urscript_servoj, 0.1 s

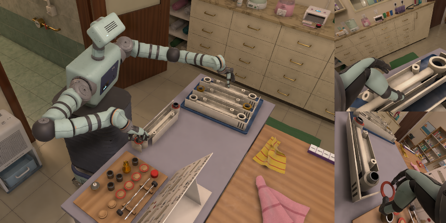R joints 57 103 -46 141 86 -58 62, 421 -263 933, 0 -1 -100, 93 37 0, 24, tips 13 14 91, 13 65 91, 5 37 53. L joints 78 43 -35 50 58 -99 133, 747 380 931, 41 -17 -90, -17 -98 11, 66, tips 13 0 104, 18 -79 105, 3 -79 105. Torso joints 182. Base. Camera 821 -1034 1968, -23 68 -69, 93 36 4
servoj([1.0028, 1.8028, -0.8104, 2.4544, 1.4952, -1.0081, 1.0884]) # right
rq_move(178) # right
set_thumb([0.013, 0.014, 0.091]) # right
set_index([0.013, 0.065, 0.091]) # right
set_middle([0.005, 0.037, 0.053]) # right
servoj([1.3671, 0.7577, -0.6023, 0.8656, 1.0138, -1.7362, 2.3210]) # left
rq_move(47) # left
set_thumb([0.013, 0.000, 0.104]) # left
set_index([0.018, -0.079, 0.105]) # left
set_middle([0.003, -0.079, 0.105]) # left
set_torso([0.182])
set_base([0.000, 0.000, 0.0000])

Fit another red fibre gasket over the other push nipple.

servoj([0.9876, 1.7243, -0.7758, 2.4350, 1.5514, -1.0128, 0.9357]) # right
rq_move(226) # right
set_thumb([0.014, 0.022, 0.089]) # right
set_index([0.014, 0.056, 0.088]) # right
servoj([1.3651, 0.7545, -0.6052, 0.8592, 1.0099, -1.7281, 2.3182]) # left
rq_move(46) # left
set_index([0.018, -0.078, 0.106]) # left
set_middle([0.004, -0.078, 0.105]) # left
set_torso([0.184])
set_base([0.000, 0.000, 0.0003])
